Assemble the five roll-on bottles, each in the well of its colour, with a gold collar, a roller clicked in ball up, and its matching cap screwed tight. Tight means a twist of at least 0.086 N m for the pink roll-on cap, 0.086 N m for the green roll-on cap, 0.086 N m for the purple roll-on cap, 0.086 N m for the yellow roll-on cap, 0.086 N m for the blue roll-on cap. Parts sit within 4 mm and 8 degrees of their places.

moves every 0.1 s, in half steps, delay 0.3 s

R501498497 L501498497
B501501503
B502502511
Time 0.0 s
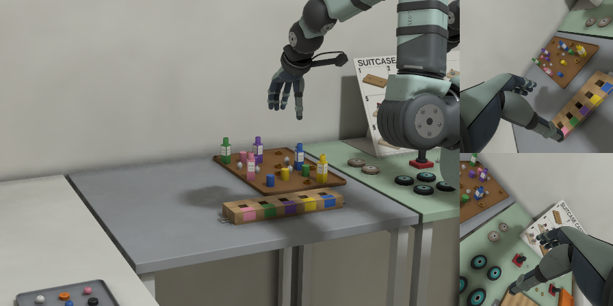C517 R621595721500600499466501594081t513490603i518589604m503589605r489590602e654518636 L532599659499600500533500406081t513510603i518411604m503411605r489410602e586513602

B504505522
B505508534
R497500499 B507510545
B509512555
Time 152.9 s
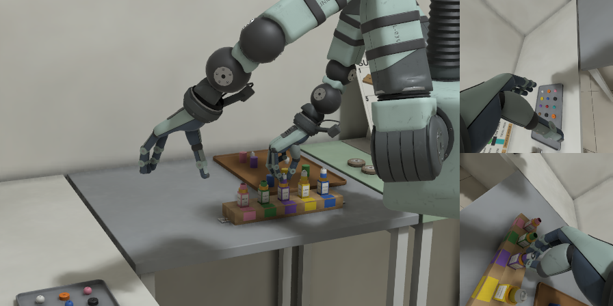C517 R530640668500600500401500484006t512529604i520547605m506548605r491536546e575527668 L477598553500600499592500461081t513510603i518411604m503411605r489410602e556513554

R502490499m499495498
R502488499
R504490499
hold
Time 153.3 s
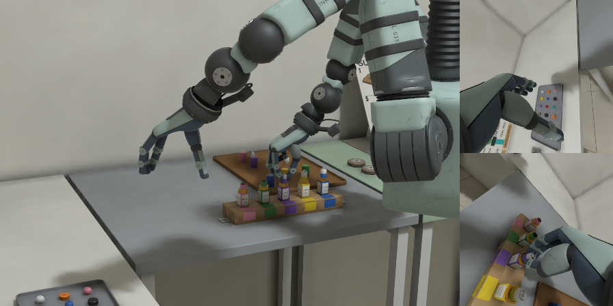C517 R530640669501600500401501484007t512529604i520547605m506548605r491536546e575527667 L477599553500600499592500461081t513510603i518411604m503411605r489410602e556513554

hold
hold
R499506498
R501514497t502508498i499495498m500496498
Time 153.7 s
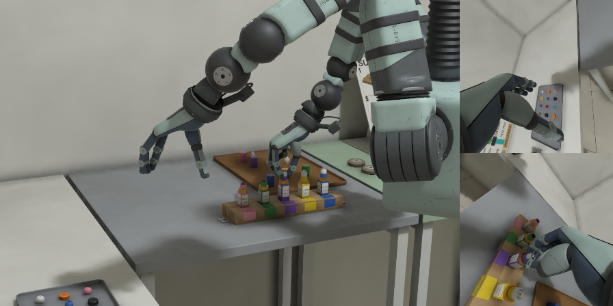C517 R531638668501600500401501484006t512529604i520547605m505548605r491536546e576526666 L477598553500600499592500461081t513510603i518411604m503411605r489410602e556513554

R502510499500502500500t501503499i500498499m500499499
R502504499500504500500t500499500i500501500m500501500
hold
Rt500499500i500501500m500501500
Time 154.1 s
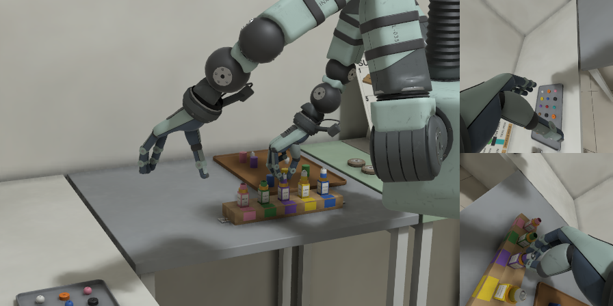C517 R530640668501600500401501484006t512528604i520547605m505548605r491536546e575527667 L477598553500600499592500461081t513510603i518411604m503411605r489410602e556513554

Rt500499500i500501500m500502500
R502498499t500497500i500503500m500504500
R502486499t501493500i500510500m500509500r500499503
R503472501t501493500i499510500r501498505
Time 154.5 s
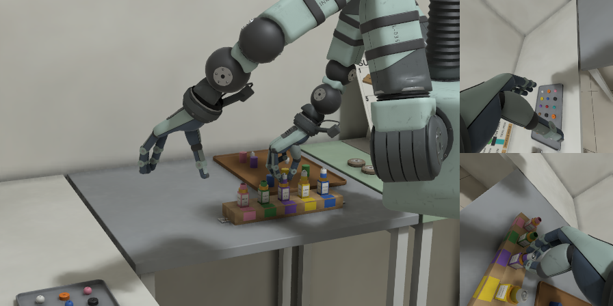C517 R531640668501600500401501486010t511526604i521549605m505549605r491536546e575527667 L477598553500600499592500461081t513510603i518411604m503411605r489410602e556513554

R503468509500502500500t501496500i499506500r501498506
R504470524500504500500r500498505
R506476555500508500500t500501500r500499504
R508482586500514500500r500500503
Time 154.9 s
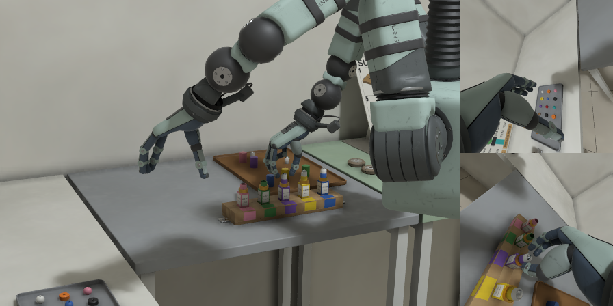C517 R531637669501600500401501486024t512520604i520557605m505557605r491535550e577525666 L477598553500600499592500461081t513510603i518411604m503411605r489410602e556513554

R511488606500516500500m501500500
R511494613500516500500
R511498613500518500500
R513502612502518499500
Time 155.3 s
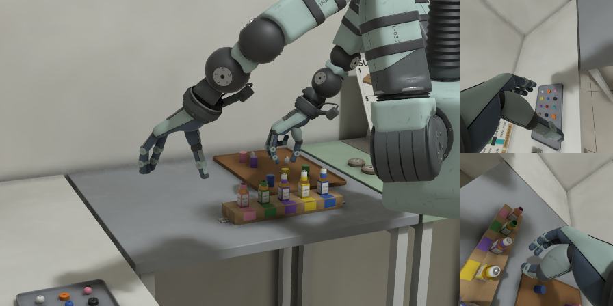C517 R532633682501600500400501493025t512521604i520558605m505558605r492534555e582523668 L477598553500600499592500461081t513510603i518411604m503411605r489410602e556513554

R512504610503516501500
R510506611503516501500
R510510611500518500500
R512512610500518500500
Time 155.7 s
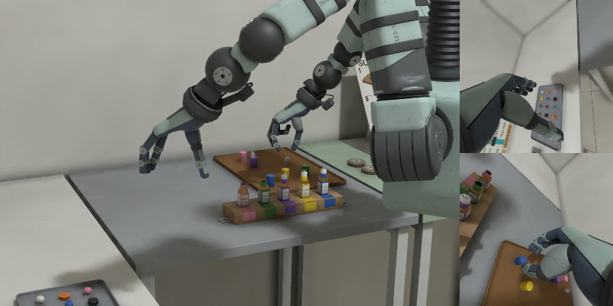C517 R534633706501600500400501506025t512521604i520558605m506558605r492534555e587528677 L477598553500600499592500461081t513510603i518411604m503411605r489410602e556513554

R512514610500518500500
R511518608502516499500
R508526605503516501500
R508532599501516502500
